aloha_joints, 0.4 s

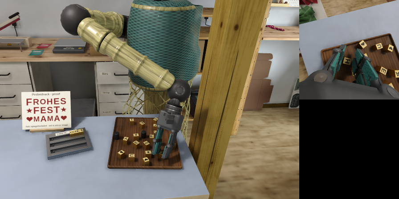R joints 105 -11 67 95 -108 -72 -68, 638 344 887, 50 0 -87, -1 -100 -1, 30. Torso joints 630. Base. Camera 1269 607 1460, -79 -40 -47, -48 88 4
[1.825, -0.188, 1.172, 1.659, -1.879, -1.260, -1.178, 0.27, 0.630, 0.000, 0.000, 0.000]

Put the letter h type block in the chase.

[1.826, -0.188, 1.172, 1.659, -1.878, -1.259, -1.178, 0.00, 0.630, 0.000, 0.000, 0.000]
